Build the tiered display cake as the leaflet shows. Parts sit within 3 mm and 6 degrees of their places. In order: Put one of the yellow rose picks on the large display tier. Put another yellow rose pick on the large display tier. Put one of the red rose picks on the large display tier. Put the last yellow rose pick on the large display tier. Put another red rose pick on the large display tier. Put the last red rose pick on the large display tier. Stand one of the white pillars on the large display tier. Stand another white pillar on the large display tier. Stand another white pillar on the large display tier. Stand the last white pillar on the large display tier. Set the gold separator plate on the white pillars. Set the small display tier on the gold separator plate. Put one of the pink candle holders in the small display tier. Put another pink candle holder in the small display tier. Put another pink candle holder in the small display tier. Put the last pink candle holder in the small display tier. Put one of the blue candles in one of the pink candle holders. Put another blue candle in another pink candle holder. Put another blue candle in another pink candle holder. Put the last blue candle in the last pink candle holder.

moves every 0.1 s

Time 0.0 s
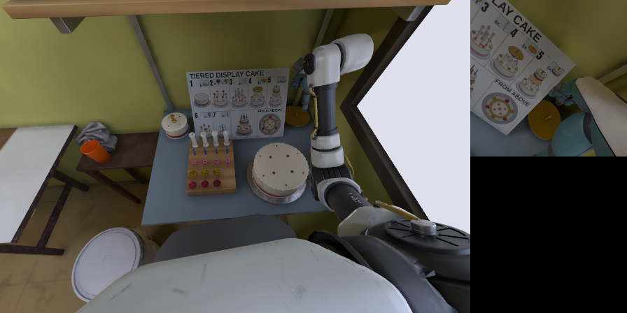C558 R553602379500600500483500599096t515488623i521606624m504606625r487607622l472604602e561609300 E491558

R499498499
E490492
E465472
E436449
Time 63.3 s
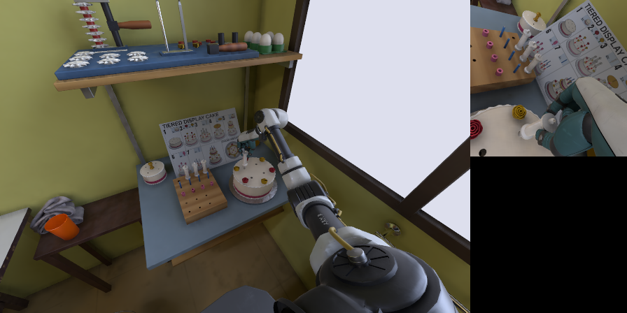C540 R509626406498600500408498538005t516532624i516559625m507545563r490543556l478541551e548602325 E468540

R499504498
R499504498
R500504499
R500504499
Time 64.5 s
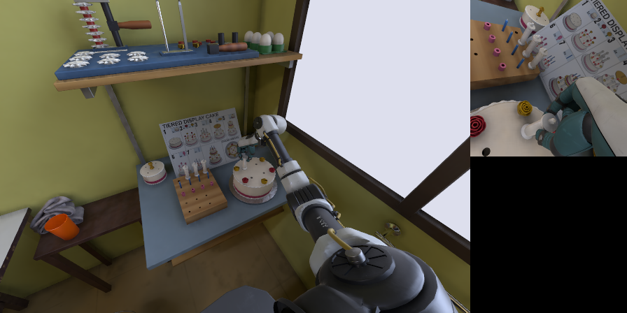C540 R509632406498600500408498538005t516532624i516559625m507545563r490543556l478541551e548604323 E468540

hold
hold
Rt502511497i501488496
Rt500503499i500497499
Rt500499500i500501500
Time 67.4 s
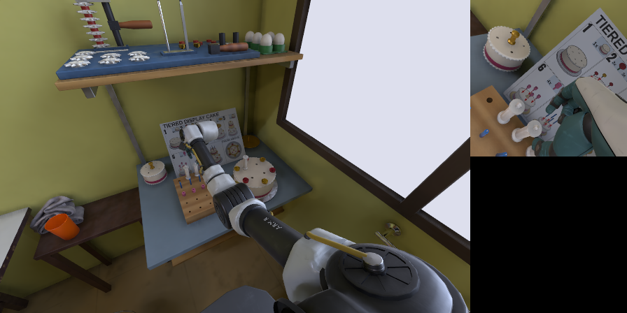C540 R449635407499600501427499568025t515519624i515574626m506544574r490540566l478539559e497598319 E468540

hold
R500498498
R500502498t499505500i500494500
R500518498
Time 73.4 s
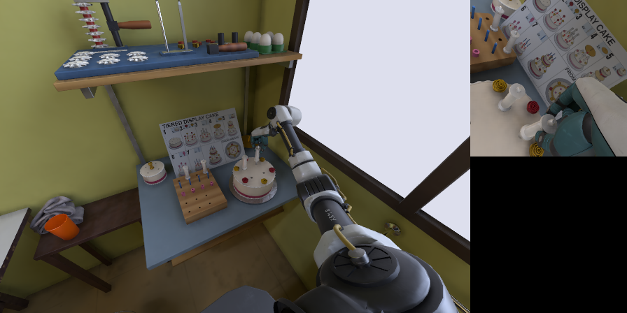C540 R523625413497600499416498554006t515530624i516557626m507545563r490543556l478541551e554597326 E468540

R500504498
R500504498
R500504498
R500504498
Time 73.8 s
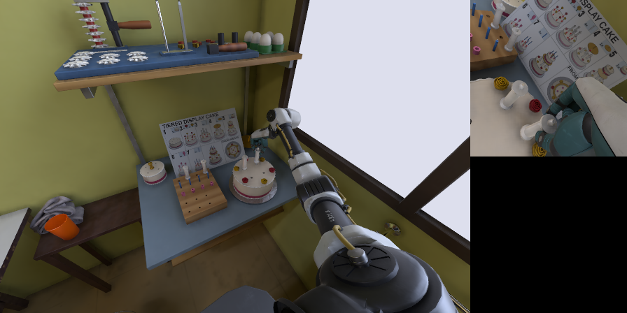C540 R523628413497600499416498554006t515530624i516557626m507545563r490543556l478541551e554597326 E468540

R500503498
R499503499
R499503499
R499504498
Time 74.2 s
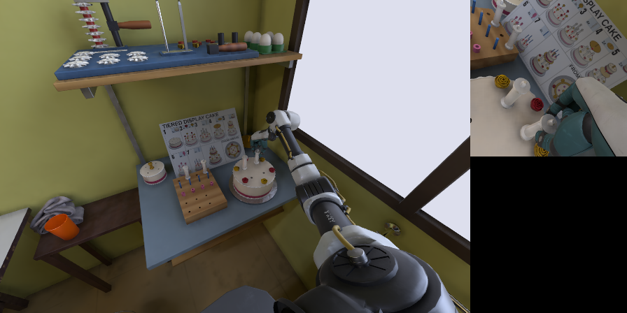C540 R523630414497600499416498554006t515530624i516557626m507545563r490543556l478541551e554598325 E468540

R500504498
R500503498
R500501498
R499500498
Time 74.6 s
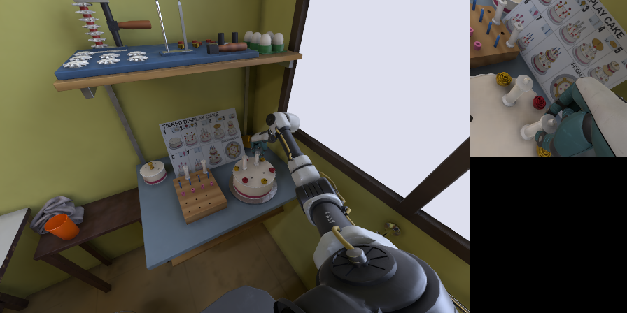C540 R523632413497600499416498554006t515530624i516557626m507545563r490543556l478541551e554599325 E468540

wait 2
Rt502515495i502485494
Rt501507499i501493498
Rt500499500i500501500
Rt500497500i500502500
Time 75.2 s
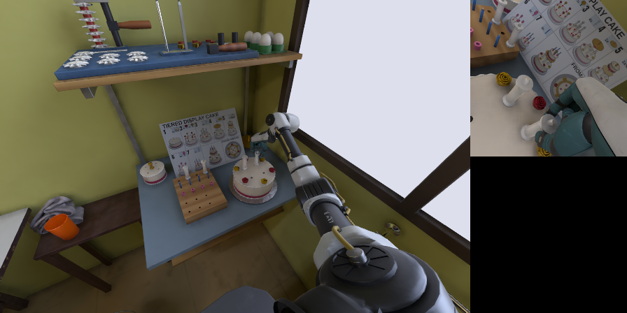C540 R523632413497600499416498554007t515529624i516558626m507545563r490543556l478541551e553599325 E468540

Rt500496500i499504500
Rt500488500i499516499m500500502r500499502l500499502
Ri499516499m500499507r500499504l500498505
Rt500495500i500511500m500499505l500499504
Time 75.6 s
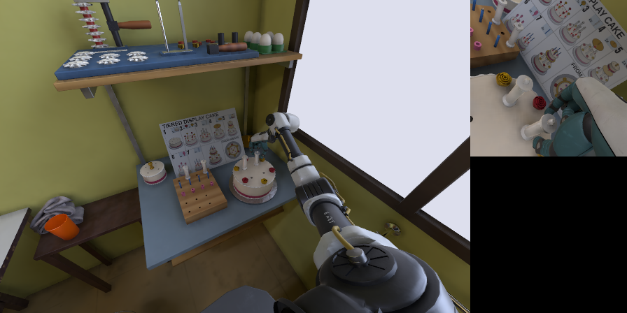C540 R523632413497600499416498554024t515519624i515571625m507544565r490542558l478540553e553599325 E468540

Rm500500506r500498507
Rt500502500m500500505l501499503
Rm500500505
R500493498r500500502l501499503
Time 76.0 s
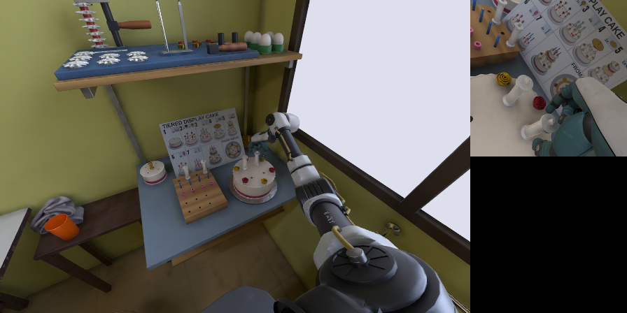C540 R523632413497600499416498554025t515519624i515575626m507544573r490540565l479539557e553599325 E468540

R500485498
R499478499
R498476499l500500501
R490477500500499500500
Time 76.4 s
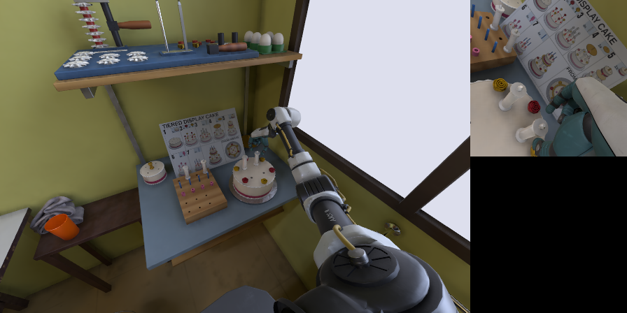C540 R523625414497600499416498554025t515519624i515575626m507544574r490540566l479539559e554597326 E468540

R481482501500497500500
R468489502500496500500
R459494503501495499500
R453498502501493499500
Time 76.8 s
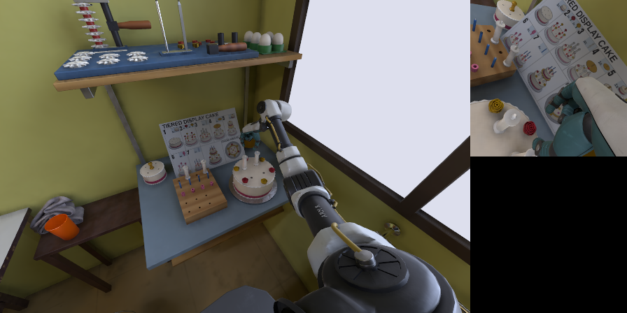C540 R511621415498600499413498549025t515519624i515575626m507544574r490540566l479539559e542595330 E468540

R451500501501493500500
R450502498500494500500
R450503496500495500500
R450504494501496500500
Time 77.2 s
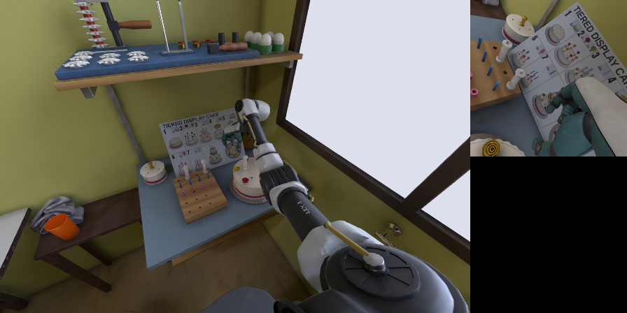C540 R491622415498600499409499541025t515519624i515575626m507544574r490540566l479539559e526592332 E468540

R450506492
R451507489501500499500
R452507487501502499500
R452508486501504500500
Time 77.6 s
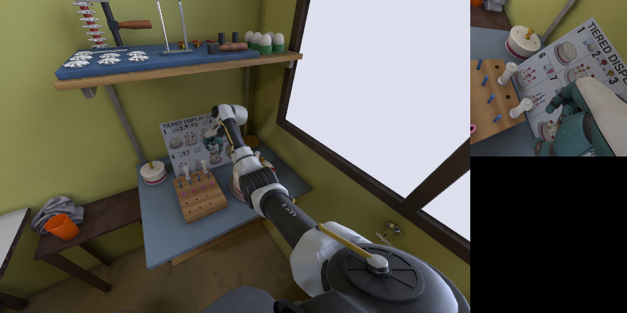C540 R472625412499600500408499540025t515519624i515575626m507544574r490540566l479539559e512593329 E468540

R453509485500505500500
R454509485500506500500
R455509485501507500500
R459509485501506500500
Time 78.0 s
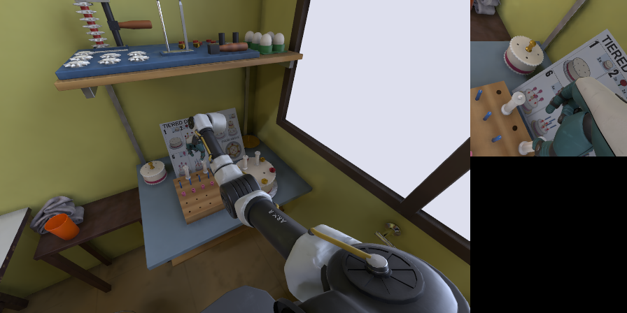C540 R450630406499600500412499548025t515519624i515575626m507544574r490540566l479539559e500594323 E468540

R467509487501505500500
R475507490500505500500
R484507492
R491503495501502500500
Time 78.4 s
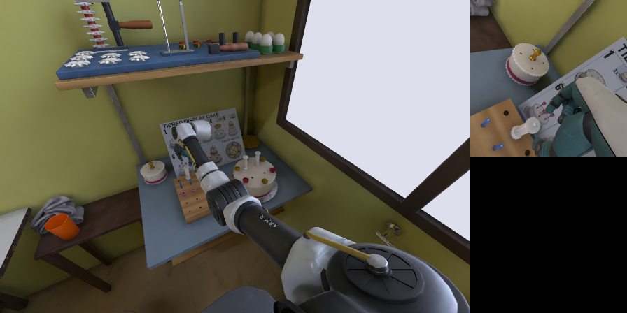C540 R439634402499600500416499554025t515519624i515575626m507544574r490540566l479539559e493594319 E468540

hold
hold
hold
R500516499t500502500i500497500
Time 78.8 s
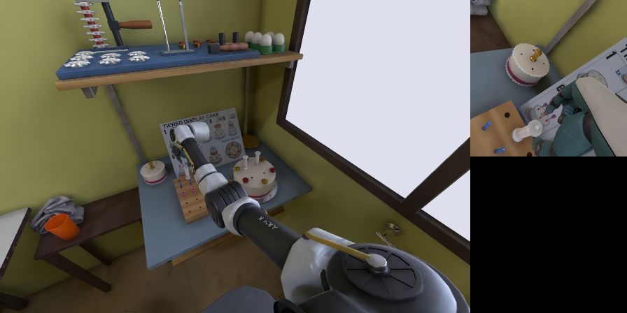C540 R438635402499600501416499555025t515519624i515575626m507544574r490540566l479539559e492595318 E468540

R500531499500499501500t500505500i500494500
R501528499i500494500
R500512499500500500500t500504500i500494500
Rt500504500i500494500
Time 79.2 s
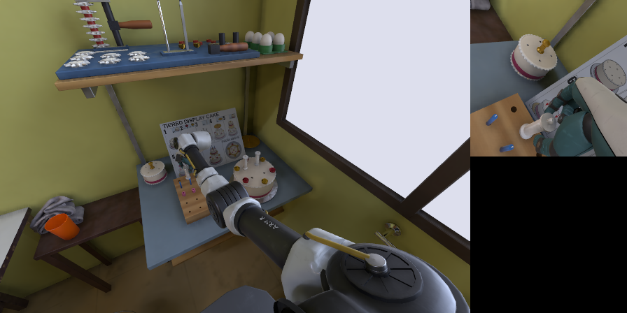C540 R439645402499600500416499554017t515524624i515568626m507544574r490540566l479539559e493595318 E468540

Ri500494500
R500498498t499504500i500494500
Rt500504500i501494500
Rt500504500i501493500
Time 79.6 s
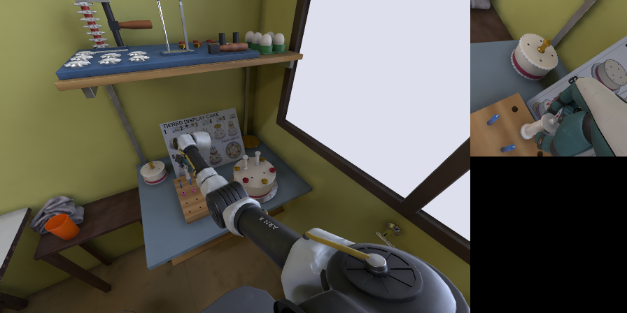C540 R439646402499600500416499554009t515528624i516561626m507544574r490540566l479539559e493595318 E468540

Rt500504500i501493500
Rt500503499i500495498
Rt501509498i502490496m500500498r500500498l500501499
Rt502516495i503485493m500500497r500500497l501500497
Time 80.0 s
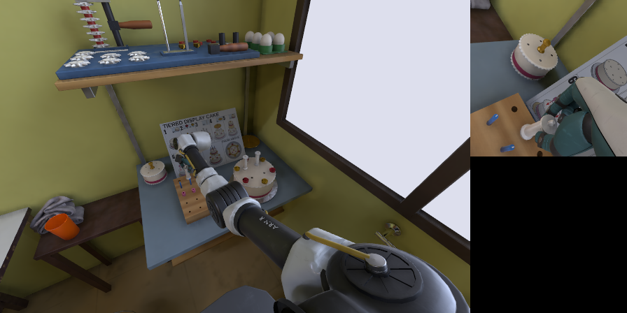C540 R439646402499600500416499554007t515529624i516558626m507544573r490540566l479539559e493595318 E468540

R500496498t502518494i503483493m500500497l501500497
R500488498m500500497r500500497l501501497
R500477498m500500497r500500497l501500497
R500464498m500500497r500500497l500500498
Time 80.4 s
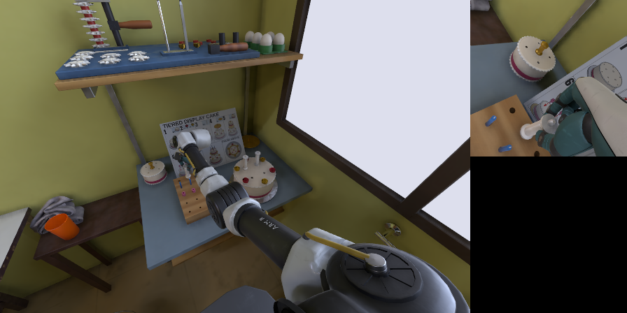C540 R439641402499600501416499554005t515530624i516558625m507544569r490540562l479539555e493595318 E468540

R502456498500499500500m500500497r500500497l500500498
R514457496500494500500
R530464494500489500500m500500497r500501497l500501498
R548475492499484500500
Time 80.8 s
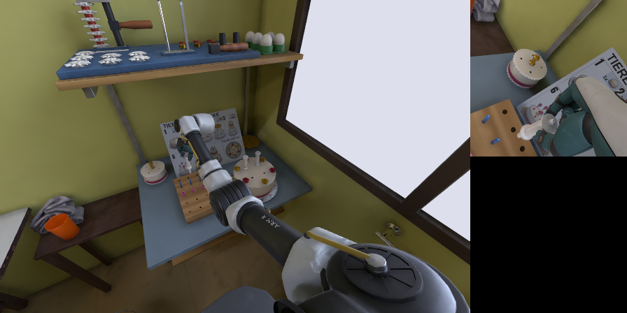C540 R445625401499600501412498547005t515530624i516558625m507544566r491540558l479540553e497596320 E468540

R560483490499481500500m500500497
R566488489499482500500m500501498r499501499l500501499
R567489488500485500500
R567491488500487500500
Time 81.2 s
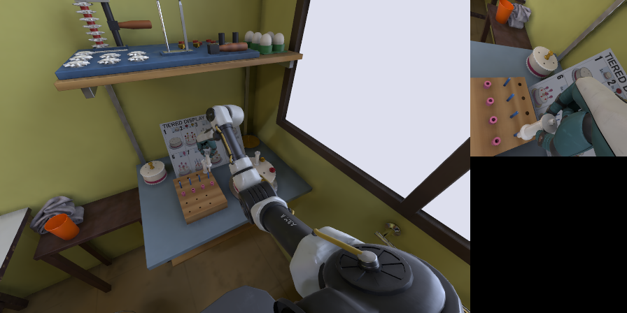C540 R470619397498600501403498525006t515530624i516558625m507545563r490541557l478541551e517602324 E468540

R566493488499487500500r500502499l500501499
R567495489499486500500
R567496489499485500500
R562499489499485500500
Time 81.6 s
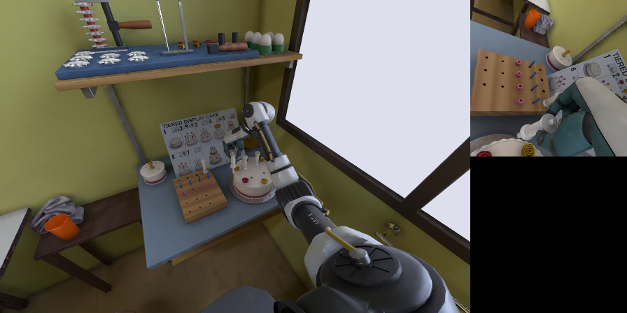C540 R498617393498600500400498505006t515530624i516558625m507545563r490543556l478542551e543602325 E468540

R554501490499485500500
R540503492499489500500
R525503495500493500500
R511502496
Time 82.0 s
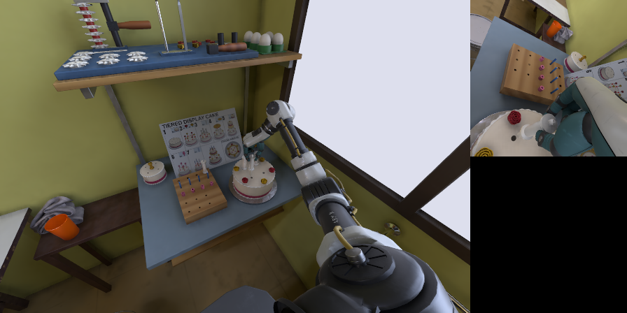C540 R515619390498600500401498488006t515530624i516558625m507545563r490543556l478542551e558598324 E468540

hold
R500499499499499499500
hold
R499498499500500500500
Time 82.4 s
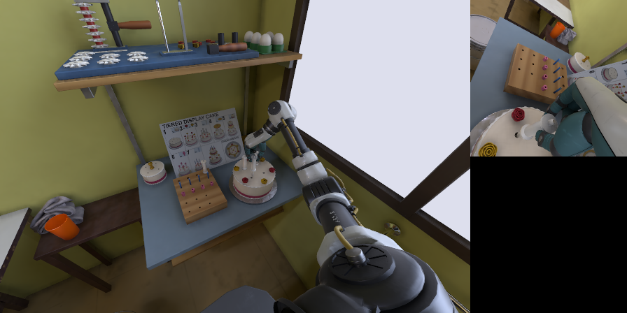C540 R516620390499600499401499487006t515530624i516558625m507545563r490543556l478542551e558597324 E468540

hold
R500498498
hold
R499500498
